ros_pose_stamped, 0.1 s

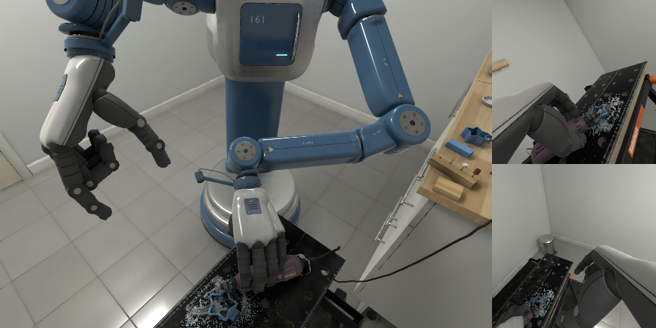R 717 -299 1101, 19 43 -88, 74 -66 -17, 67, tips 21 6 177, 21 127 178, 9 62 105, -14 57 94, -31 55 84. L 759 -106 821, 44 -1 -90, -89 -13 -44, 41, tips 22 -35 177, 30 -98 178, 5 -98 179, -18 -97 172, -39 -94 155. Camera 1023 -145 1433, -71 7 -70, 7 100 3
right_pose: {position: {x: 0.7174, y: -0.2993, z: 1.1014}, orientation: {x: -0.893, y: -0.379, z: -0.175, w: 0.167}}
right_gripper: {position: 0.0672}
right_thumb: {thumb_x: 0.0211, thumb_y: 0.0061, thumb_z: 0.1765}
right_index: {index_x: 0.0211, index_y: 0.1272, index_z: 0.1779}
right_middle: {middle_x: 0.0090, middle_y: 0.0620, middle_z: 0.1054}
right_ring: {ring_x: -0.0138, ring_y: 0.0570, ring_z: 0.0939}
right_little: {little_x: -0.0306, little_y: 0.0551, little_z: 0.0844}
left_pose: {position: {x: 0.7588, y: -0.1064, z: 0.8210}, orientation: {x: -0.731, y: 0.643, z: -0.171, w: 0.147}}
left_gripper: {position: 0.0411}
left_thumb: {thumb_x: 0.0224, thumb_y: -0.0354, thumb_z: 0.1771}
left_index: {index_x: 0.0305, index_y: -0.0977, index_z: 0.1778}
left_middle: {middle_x: 0.0051, middle_y: -0.0979, middle_z: 0.1786}
left_ring: {ring_x: -0.0181, ring_y: -0.0966, ring_z: 0.1723}
left_little: {little_x: -0.0389, little_y: -0.0944, little_z: 0.1551}

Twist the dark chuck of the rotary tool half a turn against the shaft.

right_pose: {position: {x: 0.7176, y: -0.2994, z: 1.1013}, orientation: {x: -0.893, y: -0.379, z: -0.175, w: 0.168}}
right_gripper: {position: 0.0671}
right_thumb: {thumb_x: 0.0211, thumb_y: 0.0058, thumb_z: 0.1765}
right_index: {index_x: 0.0212, index_y: 0.1273, index_z: 0.1778}
right_middle: {middle_x: 0.0089, middle_y: 0.0620, middle_z: 0.1055}
right_ring: {ring_x: -0.0139, ring_y: 0.0570, ring_z: 0.0940}
right_little: {little_x: -0.0304, little_y: 0.0553, little_z: 0.0841}
left_pose: {position: {x: 0.7586, y: -0.1061, z: 0.8186}, orientation: {x: -0.732, y: 0.644, z: -0.171, w: 0.146}}
left_gripper: {position: 0.0412}
left_thumb: {thumb_x: 0.0224, thumb_y: -0.0344, thumb_z: 0.1766}
left_index: {index_x: 0.0305, index_y: -0.0976, index_z: 0.1777}
left_middle: {middle_x: 0.0050, middle_y: -0.0993, middle_z: 0.1786}
left_ring: {ring_x: -0.0181, ring_y: -0.0985, ring_z: 0.1723}
left_little: {little_x: -0.0388, little_y: -0.0969, little_z: 0.1551}
